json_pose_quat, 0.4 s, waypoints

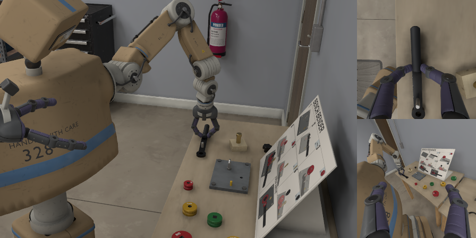R 267 -77 1246, 14 95 -30, 94 -22 -27, 126, tips 0 -74 146, 0 74 147. L 107 629 883, -13 23 -97, 86 52 1, 13, tips 0 15 145, 0 -14 146. Base. Camera 900 -466 1599, -58 69 -43, 76 65 1
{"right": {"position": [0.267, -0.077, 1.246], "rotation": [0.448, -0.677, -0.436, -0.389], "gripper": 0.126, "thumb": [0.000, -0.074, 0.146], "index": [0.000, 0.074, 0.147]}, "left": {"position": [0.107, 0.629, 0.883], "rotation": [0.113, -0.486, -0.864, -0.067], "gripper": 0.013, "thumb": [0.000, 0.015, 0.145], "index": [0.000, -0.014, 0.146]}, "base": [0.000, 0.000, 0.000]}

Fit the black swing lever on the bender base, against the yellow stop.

{"right": {"position": [0.267, -0.078, 1.246], "rotation": [0.449, -0.676, -0.436, -0.390]}, "left": {"position": [0.114, 0.622, 0.922], "rotation": [0.119, -0.399, -0.907, -0.055], "gripper": 0.000, "thumb": [0.000, -0.014, 0.128], "index": [0.000, 0.028, 0.117]}, "base": [0.001, 0.000, 0.000]}
